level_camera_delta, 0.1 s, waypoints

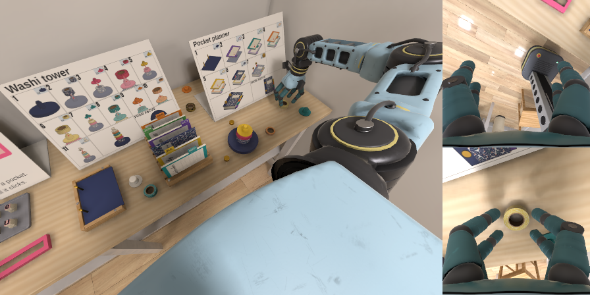R 282 520 563, -1 100 0, 95 1 31, 43, tips 19 -30 131, 19 29 131, -19 30 131, -19 -29 131. L -470 308 -181, 0 100 -1, 50 1 87, 112, tips 19 66 131, 19 -66 131, -19 -66 131, -19 66 131. Base. Head -40 59. Camera 557, 0 85 52, 100 0 0

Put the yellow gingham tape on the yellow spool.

R501512499499499499499t500500500i500500500m500500499r500500500 L500500499500500500500 B500500500 E504500
